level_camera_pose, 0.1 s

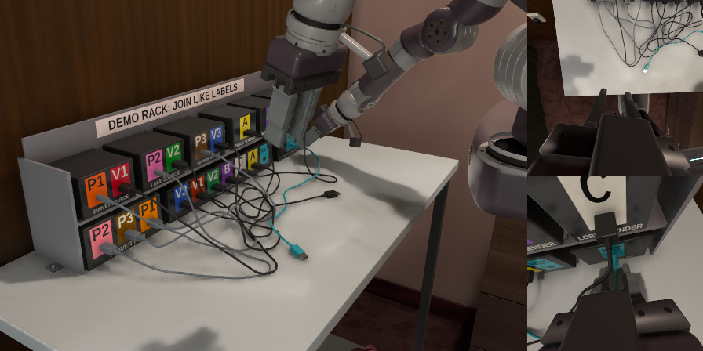R 117 440 1333, -61 70 38, 54 1 84, 27. L 30 197 639, -21 95 21, 69 -1 72, 30. Base. Camera 490, 0 38 93, 100 -1 0
R529610583439570538554501584027 L508549410479595521569499572030 B500500500

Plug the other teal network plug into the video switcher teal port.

R539608576438570535550501587027
